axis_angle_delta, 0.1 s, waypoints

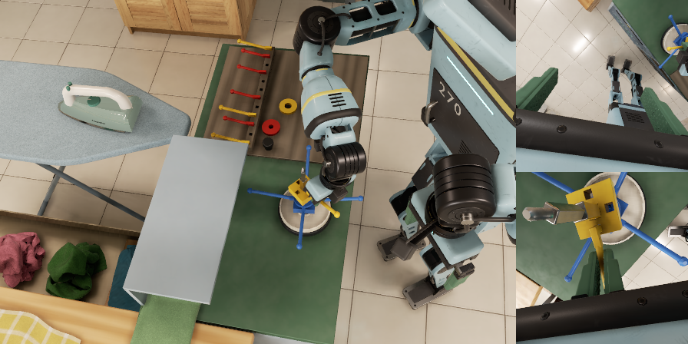R 453 0 170, 22 -14 -96, -96 -22 -19, 7. L 401 312 519, 0 0 -100, 0 -100 0, 110. Base. Camera 698 519 1323, -10 -49 -87, -93 37 -10

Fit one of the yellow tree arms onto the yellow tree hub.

right position: 0.1 0.2 -1.1; rotation: -0.62 0.66 -0.43 0.4; gripper: 0.0
left position: -0.1 0.1 0.1; rotation: -0.15 -0.84 0.52 0.1
base: 0.0 0.0 0.0
